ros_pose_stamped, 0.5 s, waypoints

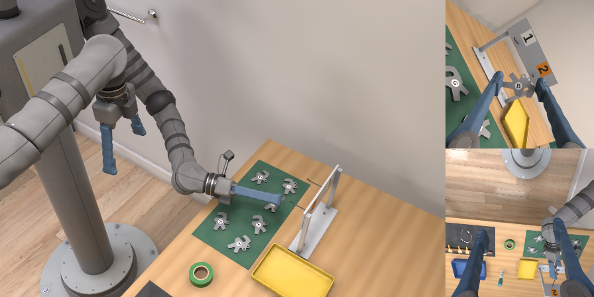R 399 -115 292, 0 0 -100, -7 100 0, 124. L 741 40 100, 99 13 -2, 10 -60 79, 64. Camera 879 -654 965, -28 66 -70, 92 40 1
right_pose: {position: {x: 0.3994, y: -0.1151, z: 0.2920}, orientation: {x: 0.034, y: -0.999, z: 0.000, w: 0.000}}
right_gripper: {position: 0.1240}
left_pose: {position: {x: 0.7410, y: 0.0401, z: 0.1002}, orientation: {x: 0.620, y: 0.357, z: 0.646, w: 0.266}}
left_gripper: {position: 0.0635}

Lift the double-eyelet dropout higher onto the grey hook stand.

left_pose: {position: {x: 0.7508, y: 0.0380, z: 0.1115}, orientation: {x: 0.618, y: 0.359, z: 0.646, w: 0.270}}
left_gripper: {position: 0.0584}
